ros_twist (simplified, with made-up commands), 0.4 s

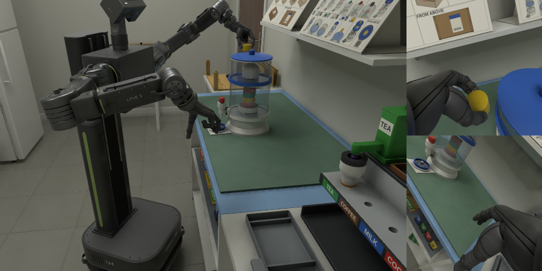R 501 -261 192, 0 0 -100, 67 74 0, 81, tips 13 -7 104, 20 86 105, 5 86 105, -9 34 55, -18 33 50. L 490 338 358, 30 -36 -88, -77 -63 0, 35, tips 13 -15 104, 20 -63 106, 5 -64 105, -8 -35 47, -18 -35 43. Base. Camera 814 -1079 603, -32 84 -43, 94 35 -1

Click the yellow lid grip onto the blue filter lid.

right_twist: {linear: {x: 0.000, y: 0.000, z: 0.000}, angular: {x: 0.00, y: 0.00, z: 0.00}}
right_gripper: {position: 0.080}
right_thumb: {thumb_x: 0.000, thumb_y: 0.000, thumb_z: 0.000}
right_index: {index_x: 0.000, index_y: 0.000, index_z: 0.000}
right_middle: {middle_x: 0.000, middle_y: 0.000, middle_z: 0.000}
right_ring: {ring_x: 0.000, ring_y: 0.000, ring_z: 0.000}
right_little: {little_x: 0.000, little_y: 0.000, little_z: 0.000}
left_twist: {linear: {x: -0.051, y: -0.152, z: 0.152}, angular: {x: 0.01, y: -0.01, z: -0.35}}
left_gripper: {position: 0.021}
left_thumb: {thumb_x: 0.000, thumb_y: 0.000, thumb_z: 0.000}
left_index: {index_x: 0.000, index_y: 0.000, index_z: 0.000}
left_middle: {middle_x: 0.000, middle_y: 0.000, middle_z: 0.000}
left_ring: {ring_x: 0.000, ring_y: 0.000, ring_z: 0.000}
left_little: {little_x: 0.000, little_y: 0.000, little_z: 0.000}
cmd_vel: {linear: {x: 0.000, y: 0.000}, angular: {z: 0.000}}
